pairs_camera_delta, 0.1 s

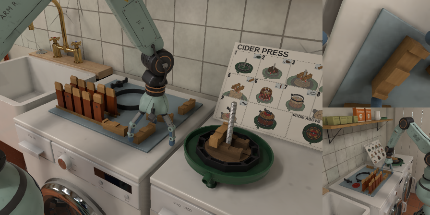R -29 84 895, -7 87 49, -83 -32 45, 131, tips 0 -74 147, 64 37 146, -63 37 147. Base. Camera 523, 1 -89 -46

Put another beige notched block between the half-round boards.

position x=+0 y=-1 z=+0 rotation rx=+0.0 ry=+0.0 rz=-0.1 grip=-2 index index_x=-4 index_y=-2 index_z=+1 middle middle_x=+4 middle_y=-2 middle_z=+1
